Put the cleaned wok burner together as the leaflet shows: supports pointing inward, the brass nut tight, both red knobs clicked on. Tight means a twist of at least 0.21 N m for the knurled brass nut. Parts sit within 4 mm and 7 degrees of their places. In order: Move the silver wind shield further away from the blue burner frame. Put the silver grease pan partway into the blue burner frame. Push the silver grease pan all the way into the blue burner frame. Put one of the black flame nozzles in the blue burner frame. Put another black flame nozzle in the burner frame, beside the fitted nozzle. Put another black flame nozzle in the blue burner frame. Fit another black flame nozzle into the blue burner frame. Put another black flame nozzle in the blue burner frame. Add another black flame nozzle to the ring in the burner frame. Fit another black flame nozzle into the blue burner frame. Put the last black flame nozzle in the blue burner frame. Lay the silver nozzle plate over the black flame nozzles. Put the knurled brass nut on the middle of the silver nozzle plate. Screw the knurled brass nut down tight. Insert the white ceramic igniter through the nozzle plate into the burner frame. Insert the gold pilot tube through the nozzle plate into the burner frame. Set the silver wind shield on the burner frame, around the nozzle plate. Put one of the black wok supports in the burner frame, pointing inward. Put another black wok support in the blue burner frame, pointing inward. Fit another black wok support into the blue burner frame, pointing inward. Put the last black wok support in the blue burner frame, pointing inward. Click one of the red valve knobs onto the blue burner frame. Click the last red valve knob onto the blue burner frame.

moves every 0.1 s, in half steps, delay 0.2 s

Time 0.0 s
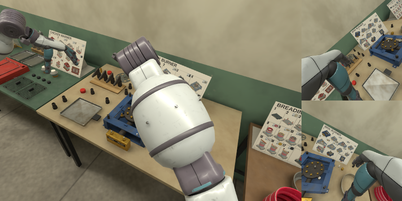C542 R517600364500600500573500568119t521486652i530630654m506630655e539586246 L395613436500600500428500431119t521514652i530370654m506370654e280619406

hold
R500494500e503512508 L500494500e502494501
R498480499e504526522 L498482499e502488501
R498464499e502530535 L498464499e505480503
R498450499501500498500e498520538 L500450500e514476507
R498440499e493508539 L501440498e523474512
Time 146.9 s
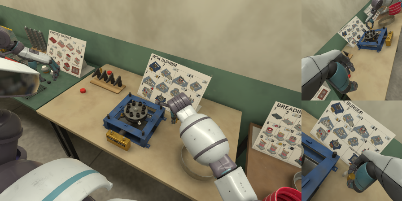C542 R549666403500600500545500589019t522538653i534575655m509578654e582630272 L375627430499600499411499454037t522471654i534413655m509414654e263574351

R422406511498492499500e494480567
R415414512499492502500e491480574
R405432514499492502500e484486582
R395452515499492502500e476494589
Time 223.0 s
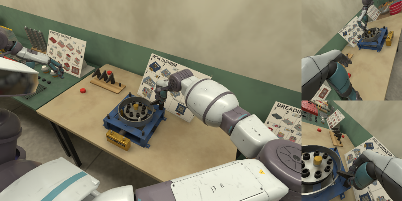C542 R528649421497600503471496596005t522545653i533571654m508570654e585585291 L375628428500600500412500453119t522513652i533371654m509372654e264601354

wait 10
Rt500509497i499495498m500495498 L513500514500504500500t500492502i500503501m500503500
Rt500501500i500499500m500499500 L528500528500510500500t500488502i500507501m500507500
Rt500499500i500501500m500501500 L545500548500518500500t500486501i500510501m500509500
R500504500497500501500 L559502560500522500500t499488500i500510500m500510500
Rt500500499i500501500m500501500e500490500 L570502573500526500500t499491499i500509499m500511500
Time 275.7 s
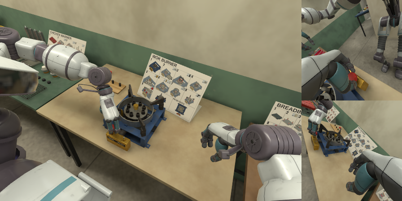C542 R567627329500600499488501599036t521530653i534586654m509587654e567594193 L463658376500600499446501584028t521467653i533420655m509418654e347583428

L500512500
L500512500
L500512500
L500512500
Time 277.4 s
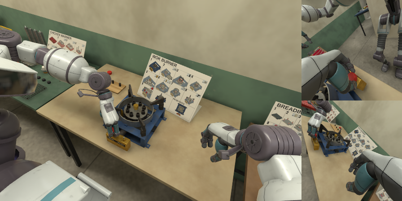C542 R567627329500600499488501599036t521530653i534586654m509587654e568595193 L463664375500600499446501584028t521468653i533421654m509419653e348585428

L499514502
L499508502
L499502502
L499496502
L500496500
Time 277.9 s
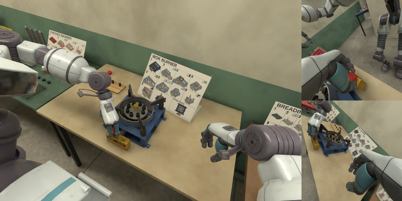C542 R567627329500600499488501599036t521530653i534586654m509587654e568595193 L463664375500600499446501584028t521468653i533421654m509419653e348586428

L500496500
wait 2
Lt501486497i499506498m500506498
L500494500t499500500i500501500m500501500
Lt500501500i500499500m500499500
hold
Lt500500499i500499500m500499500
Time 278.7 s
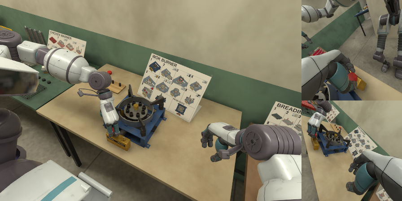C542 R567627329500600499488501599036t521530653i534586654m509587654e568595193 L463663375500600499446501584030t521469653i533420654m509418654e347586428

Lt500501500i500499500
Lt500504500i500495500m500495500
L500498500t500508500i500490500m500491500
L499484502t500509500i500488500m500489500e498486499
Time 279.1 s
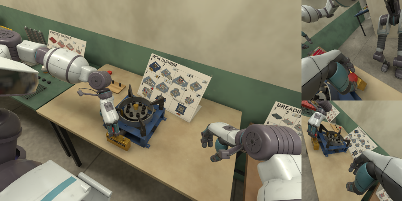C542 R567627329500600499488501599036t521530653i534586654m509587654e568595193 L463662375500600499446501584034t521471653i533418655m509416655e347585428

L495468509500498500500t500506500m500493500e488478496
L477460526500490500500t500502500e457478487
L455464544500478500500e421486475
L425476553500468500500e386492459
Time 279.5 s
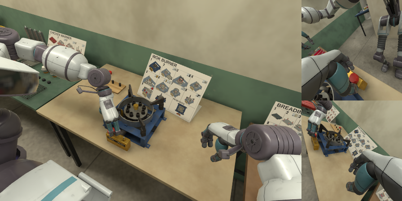C542 R567627329500600499488501599036t521530653i534586654m509587654e568595194 L463658376500600499445501584054t521480653i533405655m509405655e347583428

L403490556500464500500e362504444
L393498555500462500500e354508430
L394498553500462500500e361508421
L402500562502462501500
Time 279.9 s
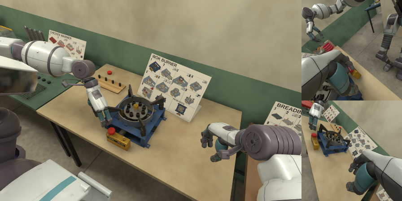C542 R567627329500600499488501599036t521530653i534586654m509587654e567594193 L447654387500600499428501569054t521479653i533405655m509405655e325581420

L414498575502462501500
L434502592501462503500
L456500606500462500500
L484502613500462500500e484496487
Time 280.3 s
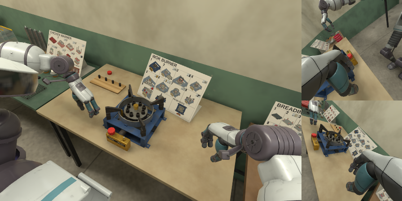C542 R567627329500600499488501599036t521530653i534586654m509587654e567595193 L428654400501600499412501548054t521479653i533405655m509405655e299584404

L501502615502462501500
L511500616502462501500
L511500616502462501500
L511500618502462501500e525492522
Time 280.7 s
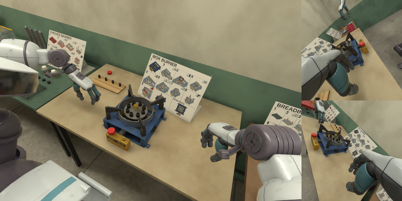C542 R567627329500600499488501599036t521530653i534586654m509587654e568595193 L425654423501600499403501523054t521479653i533405655m509405655e294585399

L513500617502462501500e530488525
L515500618503462499500e532488526
L516502617504462500500e535490527
L513502617504460500500e537490528
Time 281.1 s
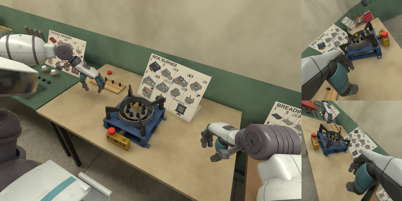C542 R567627329500600499488501599036t521530653i534586654m509587654e568595194 L426654446501600498400501496054t521479653i533405655m509405655e299584403

L514500616503460499500e542488528
L513500617503462499500
L515498618503462499500
L516502617504462502500e554488535
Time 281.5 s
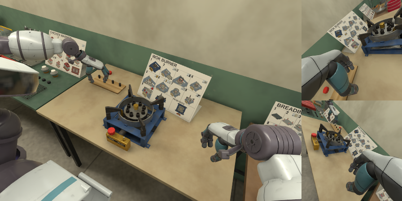C542 R567627329500600499488501599036t521530653i534586654m509587654e568595194 L429655470501600498405501469054t521479653i533405655m509405655e306582409

L516500617504462502500e558484535
L514502616504462500500e563486535
L513504617503462499500e566492534
L510516616503462499500e571500532
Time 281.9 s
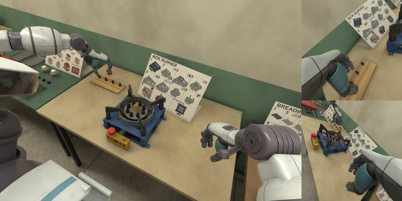C542 R567627329500600499488501599036t521530653i534586654m509587654e568595194 L431655494501600498416500445054t521479653i533405655m509405655e317580416

L504528613504462502500e575508534
Re500496500 L499546606504460502500e571512528
L495560597504462500500e569520527
L493558582504466500500e561520521
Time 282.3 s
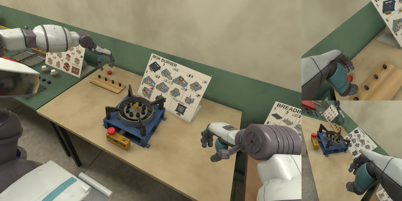C542 R567627329500600499488501599036t521530653i534586654m509587654e568595194 L431659517501600498434499425054t521479653i533405655m509405655e331580422

L491560565504472502500e554524517
L495550545504482502500e541522512
L498540526504492500500e527518509
L502522510503498499500e512512504
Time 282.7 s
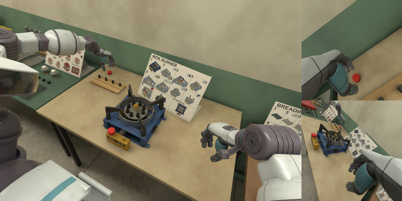C542 R567627329500600499488501599036t521530653i534586654m509587654e568595194 L429670533501600499452499412054t521479653i533405655m509404655e343584427

hold
hold
L503502499
hold
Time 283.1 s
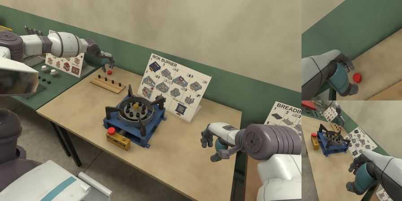C542 R567627329500600499488501599036t521530653i534586654m509587654e568595194 L429674535501600500454500411054t521479653i533405655m509404655e346587428

hold
L507510499t501497500i500502500m500502500
L513520500t501494500i500505500m500505500
L513528500m500505500
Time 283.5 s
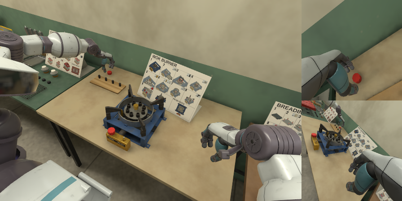C542 R567627329500600499488501599036t521530653i534586654m509587654e568595193 L429675535501600500454500411054t521479653i533405655m509405655e347587428

L506528501t500495500i500505500m500505500
L502524501500500500500t500496500i500505500m500505500
L500520500i500505500m500505500
Lt500496500i500505500m500505500
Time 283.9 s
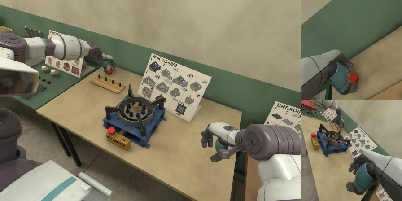C542 R567627329500600499488501599036t521530653i534586654m509587654e568595194 L431680535501600500454500411042t522473653i533411655m509411654e349590428

Lt500496500i500505500m500505500
Lt500496500i500505500m500505500
Lt499501500i500505500m500501500
Lt500495499i500502499m500502499
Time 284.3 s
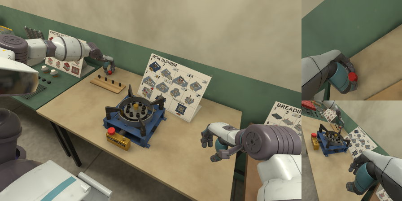C542 R567627329500600499488501599036t521530653i534586654m509587654e568595194 L431682535501600500454500411032t522470653i533417655m509416655e350591429

Lt501485496i499505498m500506497
Lt502475493i499508497m500510496
Lt502481495i499507498m500508497
Li499508498m499509497
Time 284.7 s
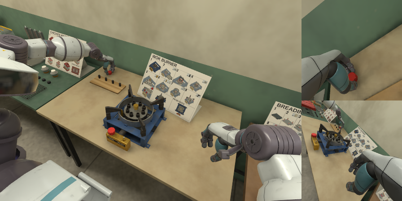C542 R567627329500600499488501599036t521530653i534586654m509587654e568595194 L431682535501600500454500411030t522468653i533419654m509417654e350591429

hold
Lt502482496i499509498m499510497
Lt502481496
Lt502480495
L502492496m500510496
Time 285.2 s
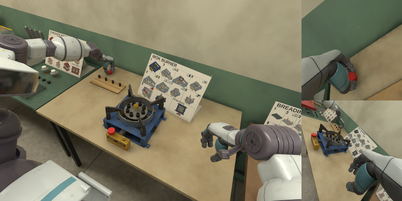C542 R567627329500600499488501599036t521530653i534586654m509587654e568595194 L431682535501600500454500411029t522467653i534419654m508417654e350591429

L503476490t502479494i498510497m500511496
L507456474500506500500e478468495
L513442453500516500500t502478494e463458490
L519432433500526500500
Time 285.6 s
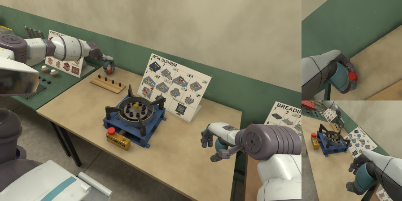C542 R567627329500600499488501599036t521530653i534586654m509587654e568595193 L431680534501600500454500411028t522467653i534419654m509418654e349590428

L521426421499532502500t503475493i499512497m500512496
L526422415499534502500
L527422413497536501500
L528422411497536501500m499513495e457472482
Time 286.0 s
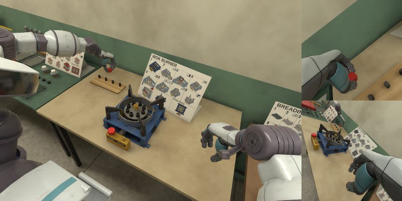C542 R567627329500600499488501599036t521530653i534586654m509587654e568595194 L435667522501600501441501419028t522467653i534419654m509418654e339582426

L526422412496536500500e461472480
L527426408496536498500e466474482
L528436404496536500500
L531448397497536501500
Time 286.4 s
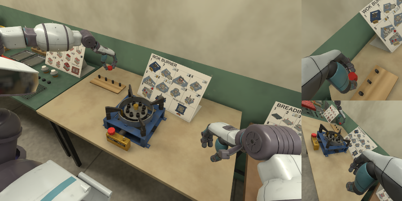C542 R567627329500600499488501599036t521530653i534586654m509587654e568595193 L440651505500600501423501436028t522467653i534419655m509418654e330577422

L534458391497536501500
L536474388497536501500
L537486386496534500500e489498494
L536496383496534500500e493498496
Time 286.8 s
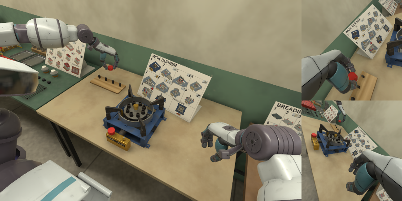C542 R567627329500600499488501599036t521530653i534586654m509587654e568595193 L446640484500600501410501457028t522467653i534419655m509418654e325574419

L536500383497536501500e500500500
L536500383497536501500e504500502
L538500384497536501500e511502506
L538500384497536501500e512498506
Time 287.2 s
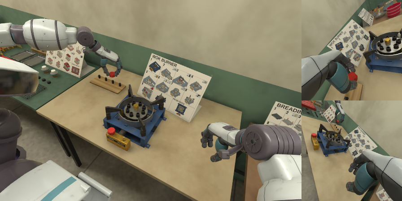C542 R567627329500600499488501599036t521530653i534586654m509587654e568595194 L453638461500600500402500480028t522467653i534419655m509418654e323574418

L539500383498536499500e522498509
L537500382496536498500e524496510
L536500383496536500500
L538496384497536501500
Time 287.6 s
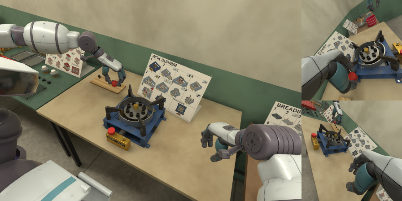C542 R567627329500600499488501599036t521530653i534586654m509587654e568595194 L460638438500600501400500504028t522467653i534419655m509418654e325573419

L537502382497536501500
L537502382498536499500e547498518
L536502383498534499500e556494518
L537510386497536501500e566496521
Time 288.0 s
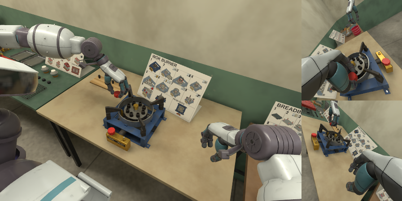C542 R567627329500600499488501599036t521530653i534586654m509587654e568595194 L468638415500600500404500529028t522467653i534419655m509418654e332573422

L536522388497536501500e569508523
L536536392497536501500e578516523
L533552398498534499500e581524522
L527560408498532499500e574532518
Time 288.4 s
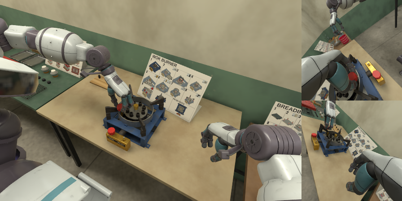C542 R567627329500600499488501599036t521530653i534586654m509587654e568595194 L475639392499600500414500551028t522467653i534419655m509418654e345572426

L522558423498528499500e570534514
L518550444498522499500e555530511
Re500504500 L510546463498512499500e537526506
L506528480498506499500
